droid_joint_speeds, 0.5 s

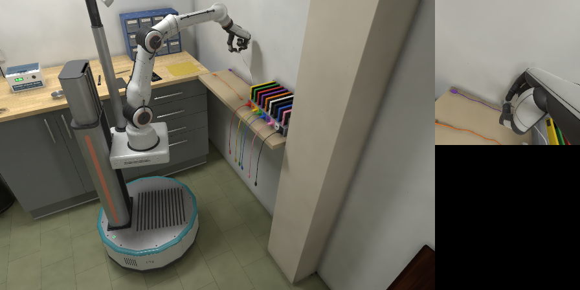R joints -31 14 75 -24 59 9, 652 363 1114, 3 15 -99, 98 20 6, 1, tips 25 50 155, 26 81 158, 9 64 89, -14 61 79, -32 59 72. Torso joints 392. Base. Camera 241 -1273 1728, 13 78 -61, 98 -18 -1

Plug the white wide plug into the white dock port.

[-0.30, 0.22, 0.14, -0.17, -0.35, 0.51, 1.00, 0.000, 0.000, 0.000, 0.000, 0.000, 0.000, 0.000, 0.000, 0.000, 0.000, 0.000, 0.000, 0.000, 0.000, 0.000, 0.000, 0.000, 0.000, 0.000]
